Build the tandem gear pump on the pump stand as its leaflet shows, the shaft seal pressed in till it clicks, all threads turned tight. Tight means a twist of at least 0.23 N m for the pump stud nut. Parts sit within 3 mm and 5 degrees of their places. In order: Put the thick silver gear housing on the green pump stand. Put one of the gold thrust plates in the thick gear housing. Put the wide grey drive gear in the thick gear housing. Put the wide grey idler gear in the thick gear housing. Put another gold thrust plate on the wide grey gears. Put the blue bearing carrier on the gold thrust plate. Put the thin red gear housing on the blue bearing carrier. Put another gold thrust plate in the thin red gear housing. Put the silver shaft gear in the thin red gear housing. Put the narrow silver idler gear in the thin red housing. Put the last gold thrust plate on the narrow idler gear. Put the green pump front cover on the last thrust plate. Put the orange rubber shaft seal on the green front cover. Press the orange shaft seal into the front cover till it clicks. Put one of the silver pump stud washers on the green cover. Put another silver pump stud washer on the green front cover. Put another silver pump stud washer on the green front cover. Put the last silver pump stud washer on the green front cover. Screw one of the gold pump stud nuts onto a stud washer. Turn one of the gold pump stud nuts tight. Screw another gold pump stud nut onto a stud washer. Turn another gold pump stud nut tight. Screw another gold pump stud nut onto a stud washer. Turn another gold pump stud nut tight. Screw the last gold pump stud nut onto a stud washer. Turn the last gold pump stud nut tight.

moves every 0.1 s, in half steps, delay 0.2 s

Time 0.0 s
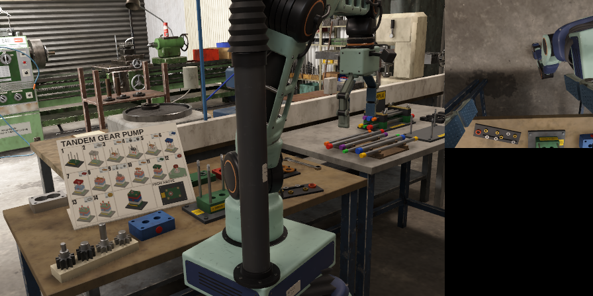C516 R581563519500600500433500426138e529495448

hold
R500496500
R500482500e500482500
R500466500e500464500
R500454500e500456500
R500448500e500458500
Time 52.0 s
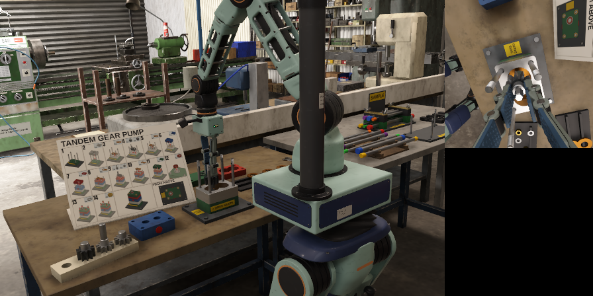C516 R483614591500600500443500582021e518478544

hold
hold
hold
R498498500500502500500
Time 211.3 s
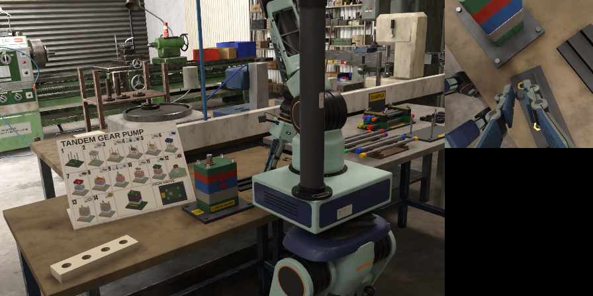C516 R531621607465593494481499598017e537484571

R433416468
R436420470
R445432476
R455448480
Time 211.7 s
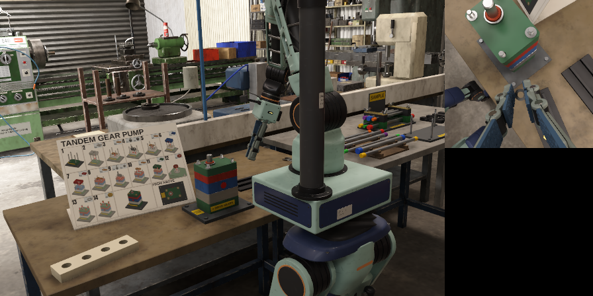C516 R516603600465594494481499598017e538472549

R464476484
R468498486
R479516492
R492522497
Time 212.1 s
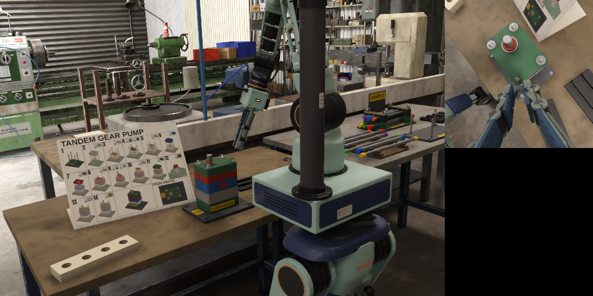C516 R507594596465593493481500598017e543468538

R500516500500500500500
hold
hold
hold
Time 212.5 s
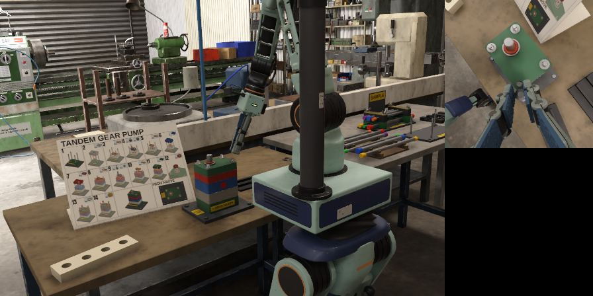C516 R505597595465593493481500598017e540469539

R486502498
R472504495
R474512495
R486516498
R496512499
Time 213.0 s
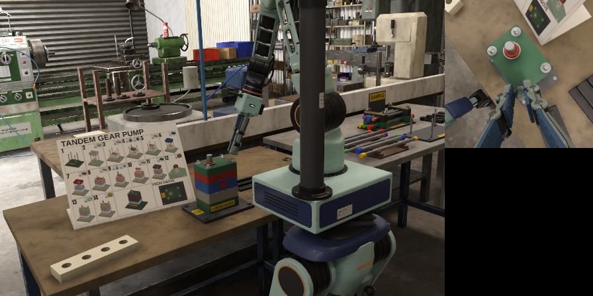C516 R502598595465593493481500598017e539469540

hold
hold
hold
hold
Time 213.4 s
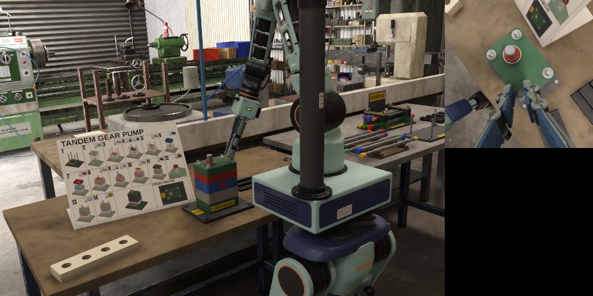C516 R501600595465593493481500598017e538470541

hold
R498504500
R498508500
R500510500
R502510500
R500512500
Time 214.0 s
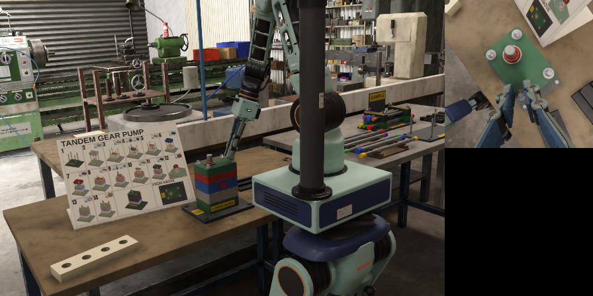C516 R500601594465593493481500598017e537470541

R500512500
R500508500
hold
hold
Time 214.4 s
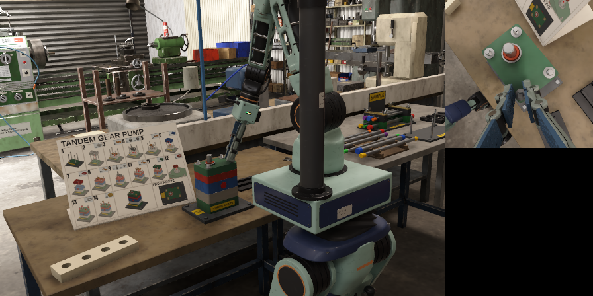C516 R501603594465593493481500598017e536471543

hold
R500500500500500500510
hold
hold
hold
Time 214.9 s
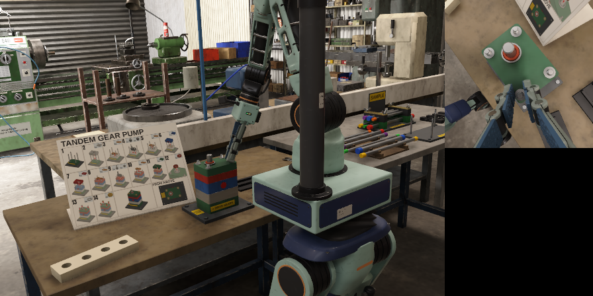C516 R500603594465593493481500598020e536471543

R500492500
R500480500
R502460500500494500500
R504440501500486498500
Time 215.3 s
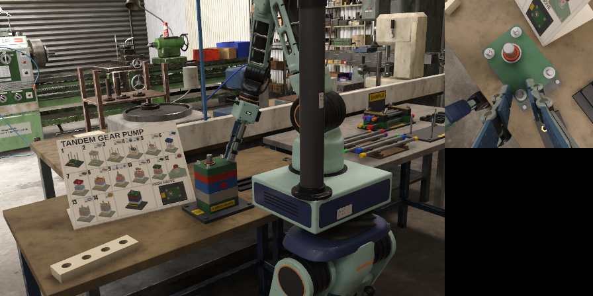C516 R500602594465593493481500598027e536471543

R508442503501476496500
R513466504501468494500
R513486506501468496500
R509496506501476496500
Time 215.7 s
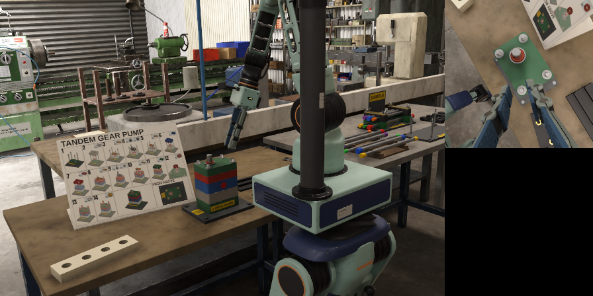C516 R502591595468594490468499595027e541469537

R510500504501472496500
R517504505503454494500
R525510510505434493500e471514525
R530518513507418493500e467516527
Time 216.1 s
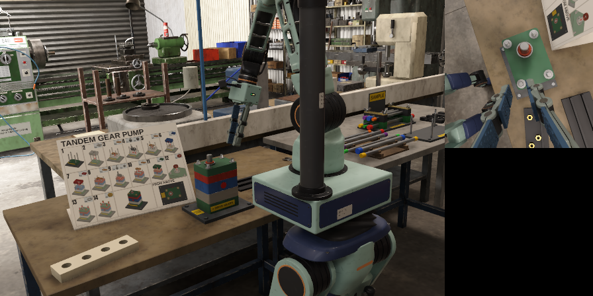C516 R504590596474595484447500585027e539469540

R534526514509410494500
R538536517511406494500
R536544516513406496500
R534550516513406498500
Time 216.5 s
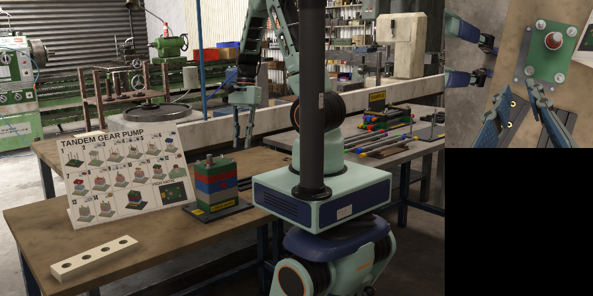C516 R511595599491597479407500537027e534472545

R534552516512408500500
R532552516511412504500
R534556516511410506500
R534554516511410508500
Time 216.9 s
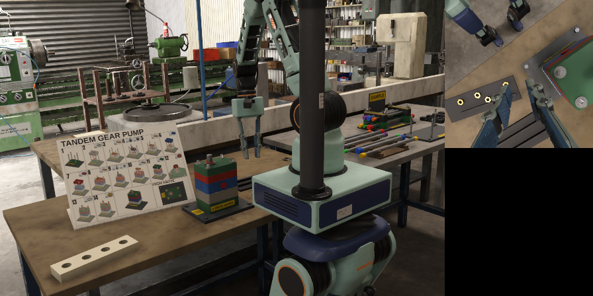C516 R519606602504599486405500469027e531475550

R532554516511410508500
R532556516508412510500
R526562513505424509500
R521570510503444507500
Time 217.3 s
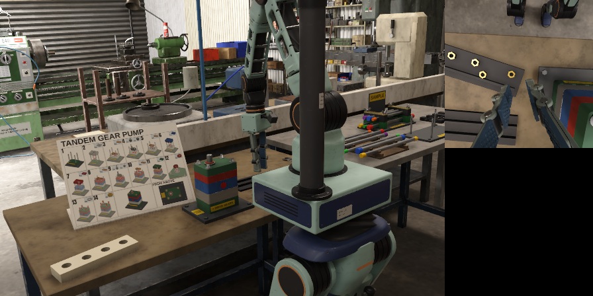C516 R526618606504600497446500416027e534477556

R511566506503466505500
R506548501502484502500
R502528498
R500510500
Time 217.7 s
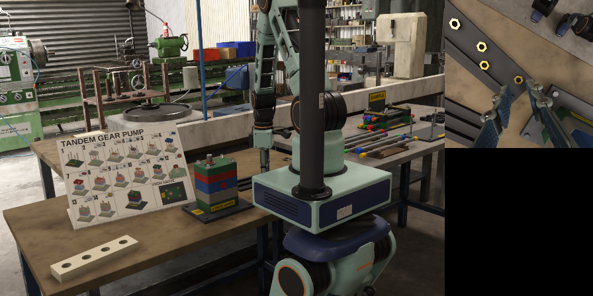C516 R530632608500600500480500402027e538483569

hold
hold
R500510500
R498520502
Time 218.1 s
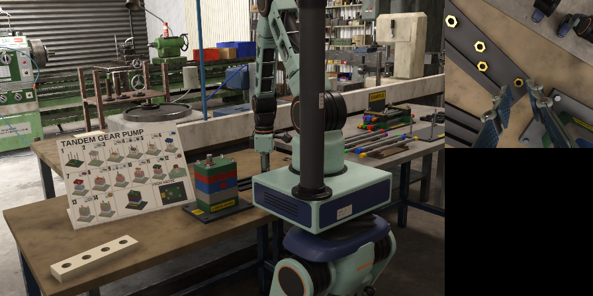C516 R530634608500600500481500402027e538485572

R498530502
R500536500
R502532500
R500522502
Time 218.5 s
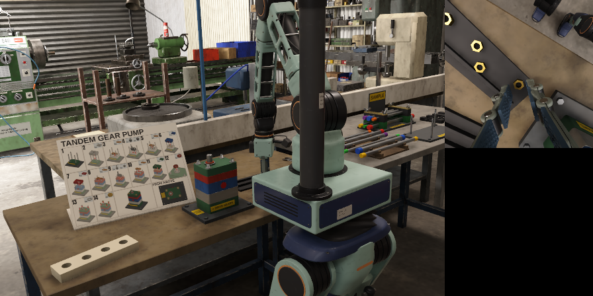C516 R530639608500600500481500402027e537487575

R500512500
hold
hold
R500500500500500500487
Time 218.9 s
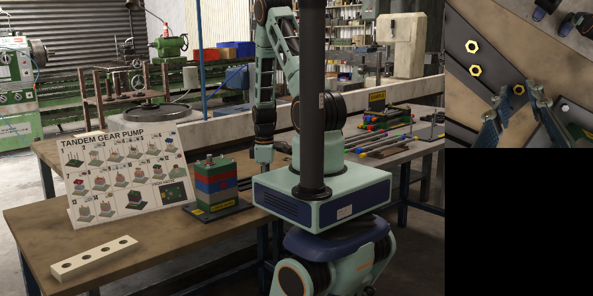C516 R530644608500600500481500402027e536491579

hold
hold
hold
R500498500
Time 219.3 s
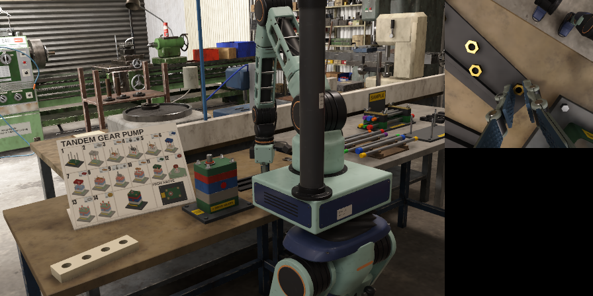C516 R530644608500600500481500402017e536491579

R498486500500498500496
R498470500500496500500
R494446501500490500500
R486426498500478500500
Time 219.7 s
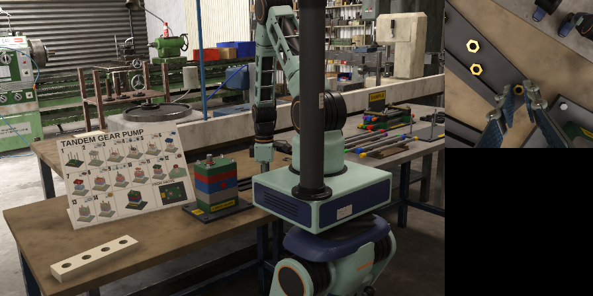C516 R529641608500600500482500402016e536490578

R474418495500458500500
R465418494498440500500
R460422495498430500500e514466446
R458426495500426500500
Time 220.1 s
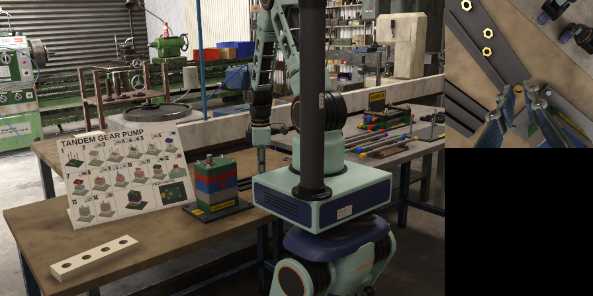C516 R525626607500600501505501400016e539481567

R456428494500426500500
R456426496498424500500
R456428494498424500500
R456432494500426500500
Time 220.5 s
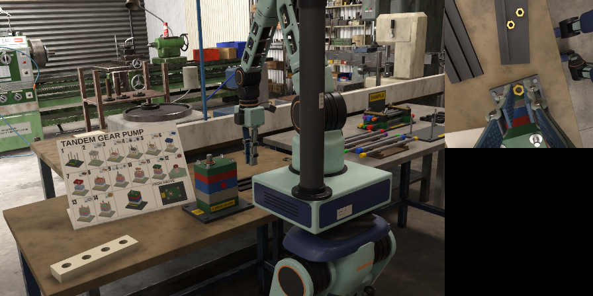C516 R516609606500600501557501418016e543474555

R454436494500424500500
R452444496498420500500
R454462496498420500500
R456478496498424502500
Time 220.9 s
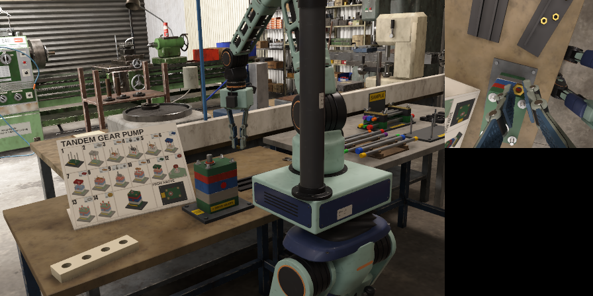C516 R506594605500600501593500463016e545471547

R464490496500442502500
R476496496500462500500
R484498497500474500500
R488504498500478502500
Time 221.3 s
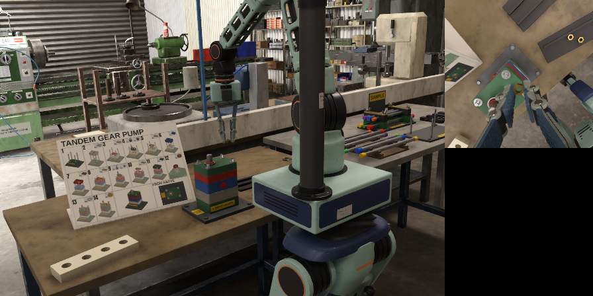C516 R498590604500600500599500511016e545471548

R486522500500476502500
R484538499500474500500
R488540498500482500500
R496532499
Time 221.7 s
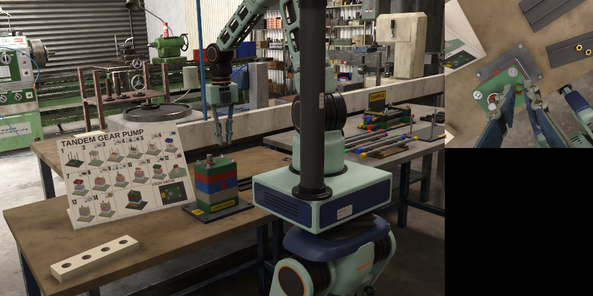C516 R495593603500600500595500530016e544472550

R500518500502498500500
hold
R500500500
hold
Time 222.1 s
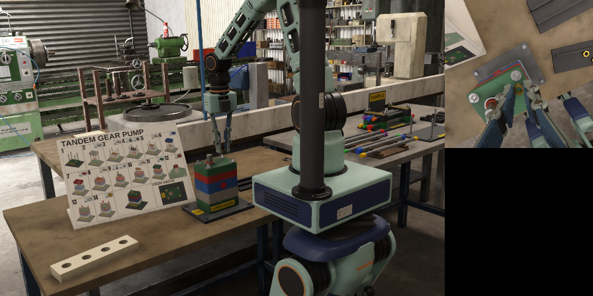C516 R494599603500600500593500536016e542474554

R500500502
R496500510
R493504519
R493510519
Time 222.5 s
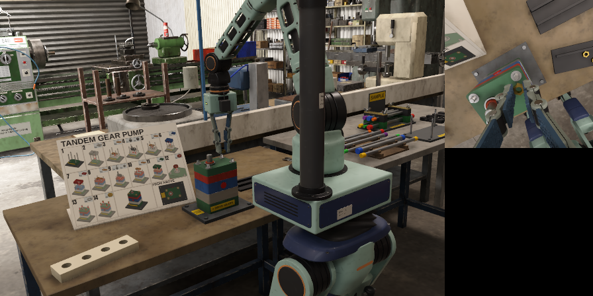C516 R494599604500600501593500536016e542474554

R494514511
R497508504
hold
hold
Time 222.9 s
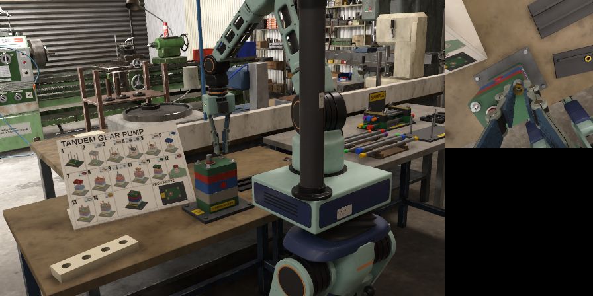C516 R492601607500600500593500536016e541476558

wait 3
R500502502
R500504502
R500506500
R500508500
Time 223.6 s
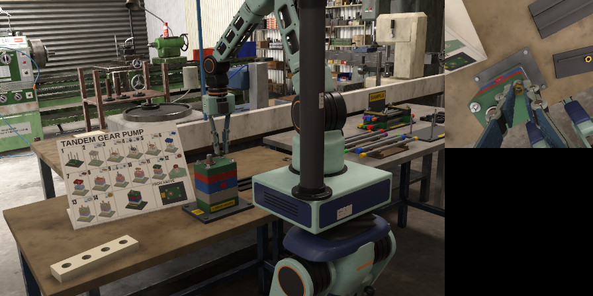C516 R492601607500600501593500536016e541476558

R500508500
hold
hold
hold
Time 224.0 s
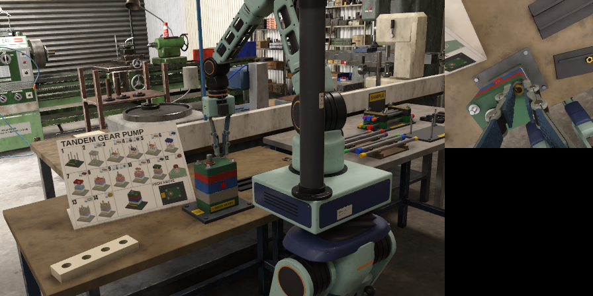C516 R492602607500600501593500536016e540476559

R498500500500504500500
R498502500500514500500
R500504500500538500500
R500504500500568500500
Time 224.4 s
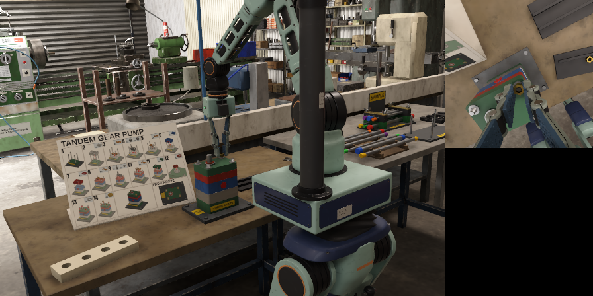C516 R492602607500600501594500535016e540476559

R500504500500588500500
R500504500500596500500
R500504500500596500500
R500504498500594500500
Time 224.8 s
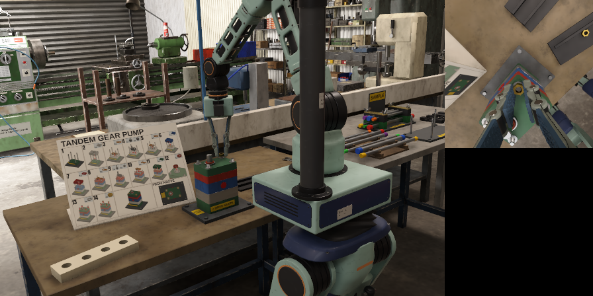C516 R492603607500600501600500490016e538476557

R500502498500596500500
R500504498500596500500
R500504498500594500500
R500502498500594500500
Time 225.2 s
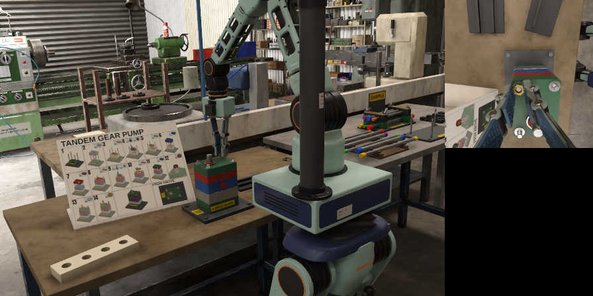C516 R492603607500600500568500427016e535476555

R500502498500596500500
R500504498500598500500
R500504498500594500500
R500502498500594500500
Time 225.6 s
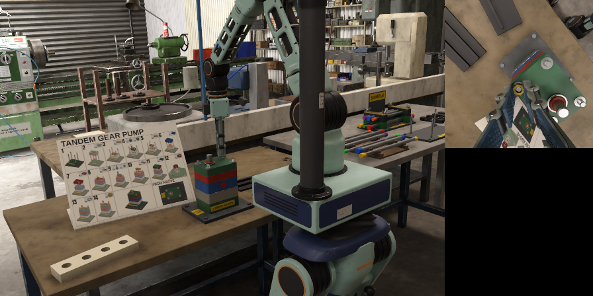C516 R492603607500600501504501400016e532476553

R500502498500594500500
R500504498500596500500
R500504498500594500500
R501504496500596500500
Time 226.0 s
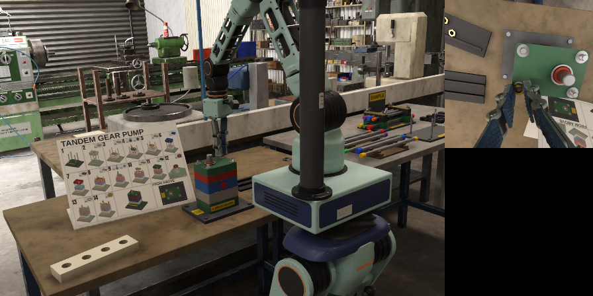C516 R492603607500600501437501423016e528476550

R499504496500594500500
R499502496500594502500
R499504496500594502500
R499504496500596500500
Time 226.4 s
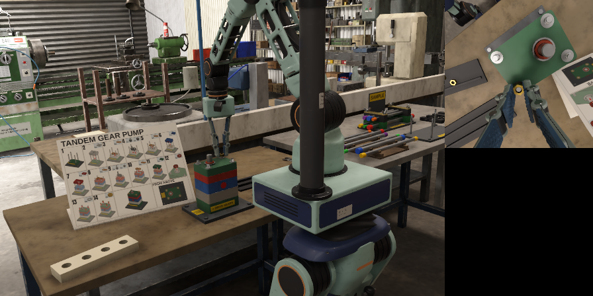C516 R492603607500600501401500483016e525476548

R499502496500594500500
R499502496500594500500
R499504496498596500500
R498504498500596502500
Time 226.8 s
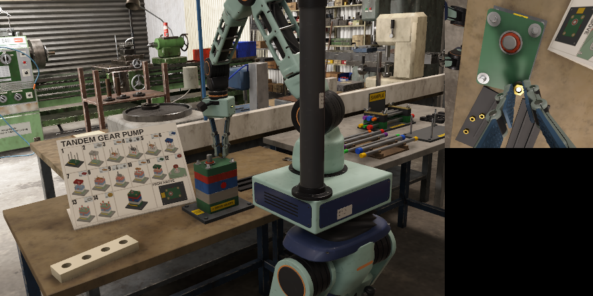C516 R493603607500600501414499551016e522477546

R498502498500594502500
R498502498500594500500
R496502497500594500500
R496504497500594500500
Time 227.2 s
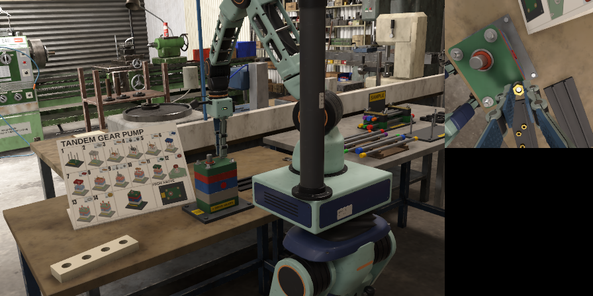C516 R493603607500600501470499595016e517478543

R496504497500570500500
R498504498500532500500
hold
hold
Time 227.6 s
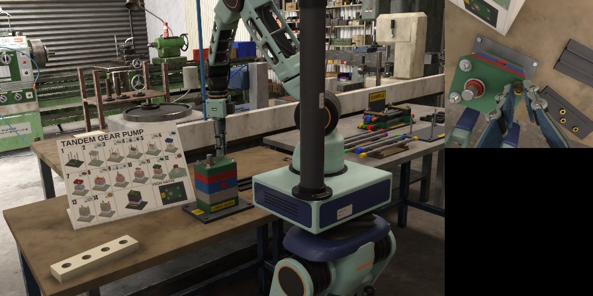C516 R493603607500600501533499594016e513479540

R498504500500488500510
R498504500500472500500
R498502500500438500500
R500498500498406500500
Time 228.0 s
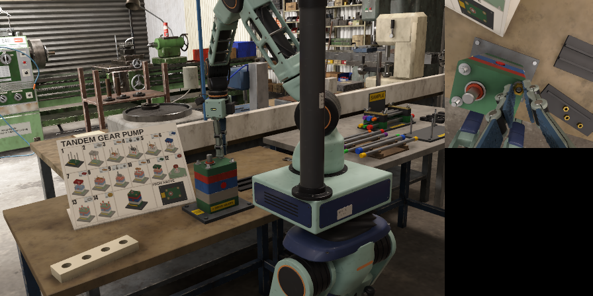C516 R493603607500600501534499594018e513480540

R502498502498390500500
R500500502500386500500
R500500500500386500500
R500498498500386500500
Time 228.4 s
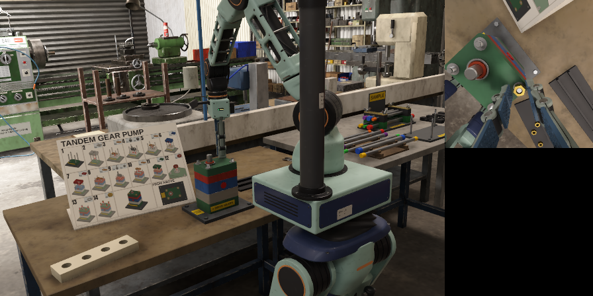C516 R492603607500600500472500596026e517478543

R500498500500388500500
R500500500498388500500
R500500500498384500500
R500500500500384500500
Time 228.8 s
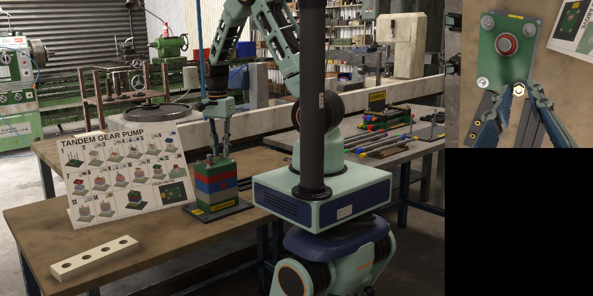C516 R492603607500600501409500542026e522477547

R500500500500386500500
R500500500500388500500
R500500500500384500500
R500500500500388500500
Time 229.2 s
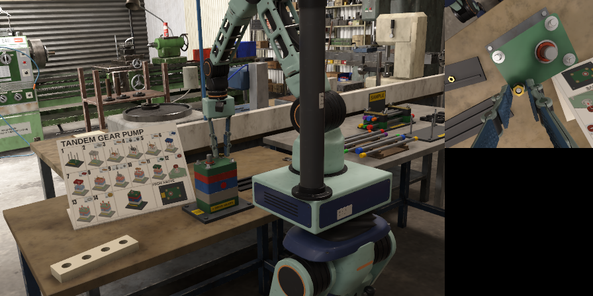C516 R492603607500600501409500459026e527476550

R500498500498388500500
R500498500498384500500
R500500500500384500500
R500500500500386500500
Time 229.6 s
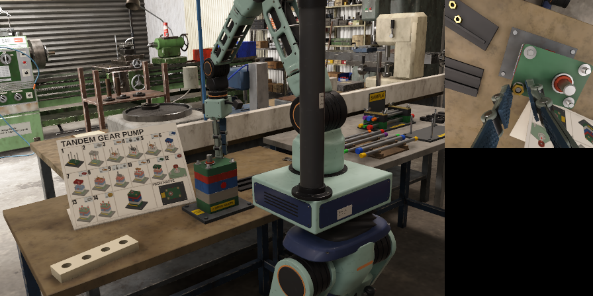C516 R492603607500600500471500404026e531476553

R500500500500388500500
R500500500500386500500
R502500498500384500500e513500508
R500500498500388500500
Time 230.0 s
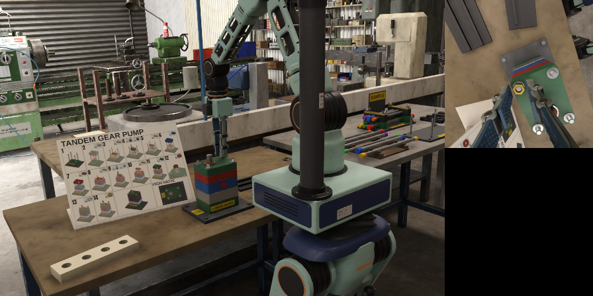C516 R492603607500600500554500416026e535476556

R500500500500386500500
R500500500500396500500
R500500500500434500500
R500500500500476500500
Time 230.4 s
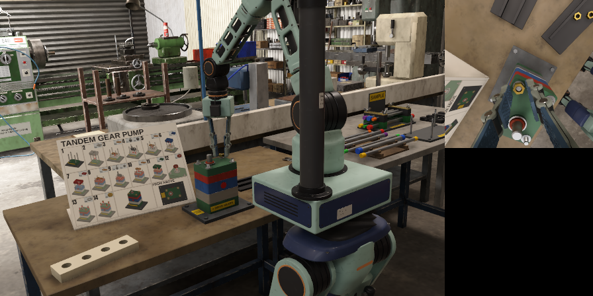C516 R492603607500600500599500486026e539476558

hold
hold
R500500502500510500488
R500500502500526500500
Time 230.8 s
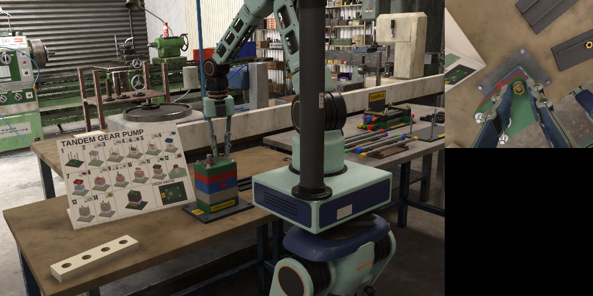C516 R492603607500600500599500516026e540476559

R500500502500562500500
R502500500500598500500
R500500500500616500500
R500500500500620500500
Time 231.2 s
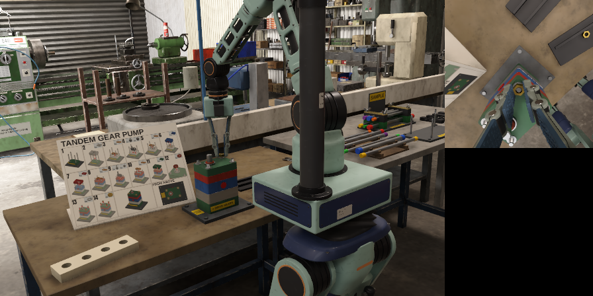C516 R492603607500600500600500492017e539476559

R500500500500620500497
R500500500500618500500
R500500500500620500500
R500500500500618500500
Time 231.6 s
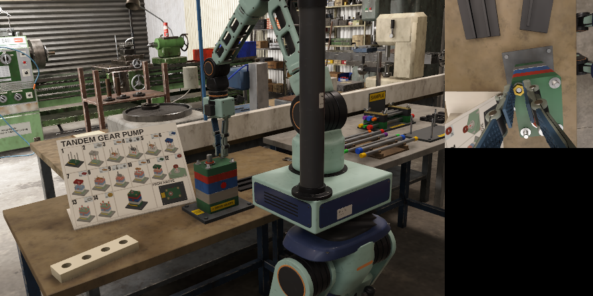C516 R493603607500600500558500418016e535476556

R500500500500618500500
R500500500500618500500
R500500502500620500500
R500500502500620500500
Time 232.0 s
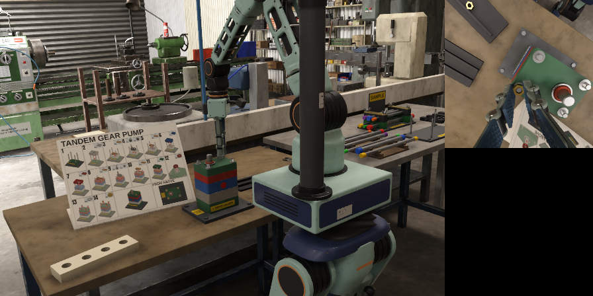C516 R493603607500600500473500404016e531476553

R500500502500618500500
R500500502500618500500
R500500502500618500500
R500500502500618500500
